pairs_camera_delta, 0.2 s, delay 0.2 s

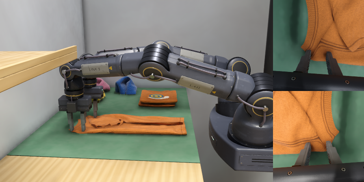R -196 99 1218, 1 98 20, -99 -1 12, 34. L -220 136 1074, 2 95 30, 99 1 -12, 34. Base. Camera 1192, -2 -97 -25

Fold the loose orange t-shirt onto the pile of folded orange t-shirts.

R: position x=+4 y=+3 z=+0 grip=-15 | L: position x=+4 y=+4 z=+1 rotation rx=+0.0 ry=+0.1 rz=-0.2 grip=-15 | base forward=+0 left=+0 turn_left=+0.0
